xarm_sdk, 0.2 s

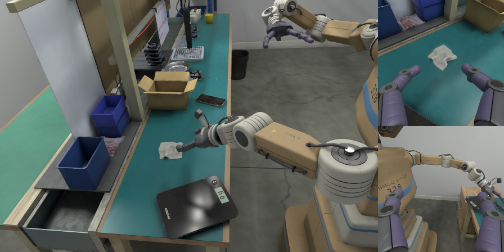R 345 -241 1094, -12 99 -7, 99 11 -4, 126, tips 0 -74 146, 0 74 147. L 669 26 882, 64 -52 -56, -59 -81 7, 71, tips 0 44 146, 0 -44 147. Camera 533 690 1453, 15 -78 -61, -99 -13 -9
right.set_servo_cartesian([344.8, -241.2, 1094.3, -149.9, -85.4, 66.6])
right.set_gripper_position(850)
right.move_thumb(0.0, -74.4, 146.1)
right.move_index(0.0, 73.6, 146.7)
left.set_servo_cartesian([668.9, 26.0, 882.0, 173.0, -55.5, -30.4])
left.set_gripper_position(480)
left.move_thumb(0.0, 44.1, 145.7)
left.move_index(0.0, -43.7, 146.7)

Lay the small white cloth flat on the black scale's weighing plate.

right.set_servo_cartesian([345.1, -241.5, 1094.4, -150.8, -85.4, 67.4])
left.set_servo_cartesian([695.6, 8.4, 856.2, 177.3, -56.0, -34.5])
left.set_gripper_position(485)
left.move_thumb(0.0, 44.1, 145.6)
left.move_index(0.0, -44.2, 145.9)
